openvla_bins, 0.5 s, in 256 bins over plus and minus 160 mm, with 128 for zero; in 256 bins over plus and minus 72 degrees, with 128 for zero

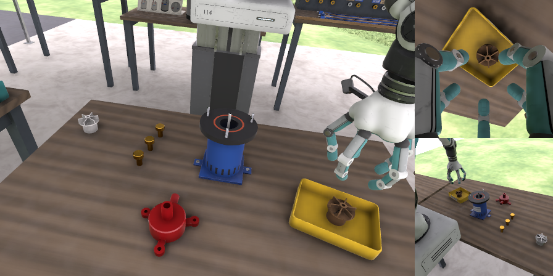R 285 52 489, -7 80 60, 77 42 -47, 72, tips 0 -44 146, 42 -14 146, 26 36 146, -26 36 147, -42 -14 146. Base. Camera 475, 7 -79 -60

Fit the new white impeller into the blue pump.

57 64 119 128 129 129 117 128 128 128 128 128 128 128 128 128 128 128 128 128 128 128 128 128 128
